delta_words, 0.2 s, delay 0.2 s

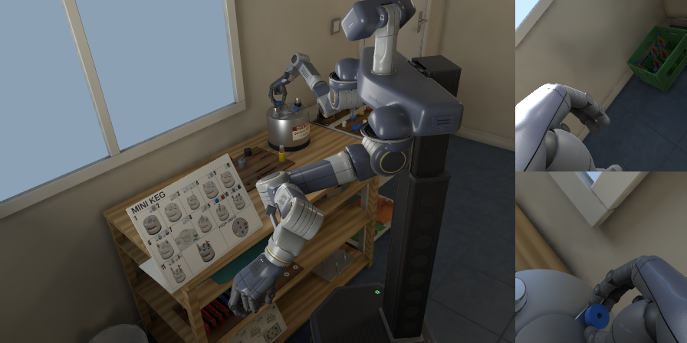R 37 776 1906, 0 100 0, -90 0 43, 20, tips 14 28 124, 24 63 125, 7 64 125, -10 40 64, -22 39 58. L -66 720 622, 0 100 0, 93 0 37, 45, tips 15 -17 124, 24 -76 126, 7 -77 125, -10 -40 66, -21 -39 60. Base. Camera 979, -4 52 85, 100 8 0

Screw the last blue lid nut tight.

R left 1 near 1 cw 50 close 16t503518495i499491497m499493497r500500497l501501496 L right 0 tipaway 0 close 1t500500500i500500500r500500499l500500500 B500500500
